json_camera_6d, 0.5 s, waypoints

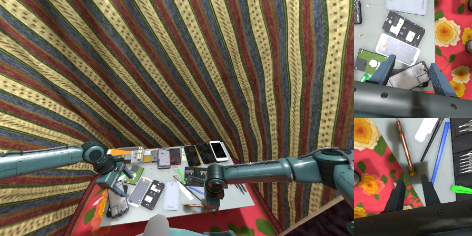R 132 361 588, 0 80 61, 12 -60 79, 31. L -205 271 559, 34 78 53, -14 60 -79, 64. Base. Camera 954, 0 -79 -61
{"right": {"position": [0.132, 0.361, 0.588], "rotation": [-0.993, -0.073, 0.094, 0.120, -0.602, 0.790], "gripper": 0.031}, "left": {"position": [-0.205, 0.271, 0.559], "rotation": [0.930, -0.188, -0.315, -0.144, 0.602, -0.785], "gripper": 0.064}, "base": [0.000, 0.000, 0.000]}

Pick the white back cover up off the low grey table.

{"right": {"position": [0.079, 0.335, 0.598], "rotation": [-0.818, -0.348, 0.459, 0.576, -0.497, 0.649], "gripper": 0.035}, "left": {"position": [-0.205, 0.271, 0.559], "rotation": [0.930, -0.188, -0.315, -0.144, 0.602, -0.785], "gripper": 0.064}, "base": [0.000, 0.000, 0.000]}
